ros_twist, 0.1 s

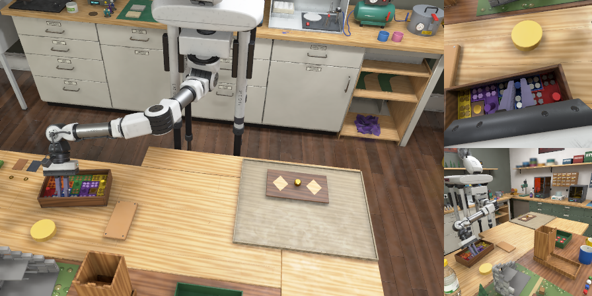R 769 -433 47, 55 11 -83, 18 -98 -1, 13. Base. Camera 1599 209 1137, -73 -6 -68, -12 99 3

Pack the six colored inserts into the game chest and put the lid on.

twist: {linear: {x: 0.000, y: 0.000, z: 0.000}, angular: {x: 0.00, y: 0.00, z: 0.00}}
gripper: {position: 0.028}
cmd_vel: {linear: {x: 0.000, y: 0.000}, angular: {z: 0.00}}
